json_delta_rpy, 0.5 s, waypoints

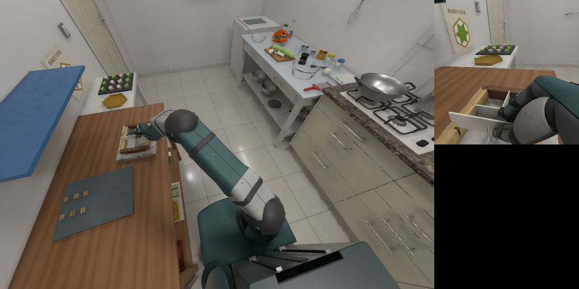R 661 477 83, 10 69 -71, 99 -11 4, 0, tips 15 39 124, 24 52 126, 6 52 125. Base. Camera 10 155 753, 56 -15 -81, -25 -97 0

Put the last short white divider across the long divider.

{"arm": {"position": {"x": 0.0, "y": -2.2, "z": -13.8}, "thumb": {"thumb_x": 0.4, "thumb_y": 10.9, "thumb_z": -3.5}, "index": {"index_x": -1.7, "index_y": -5.5, "index_z": -2.1}, "middle": {"middle_x": 0.1, "middle_y": -4.6, "middle_z": -2.2}}, "base": {"forward": -0.4, "left": 0.0, "turn_left": 0.0}}
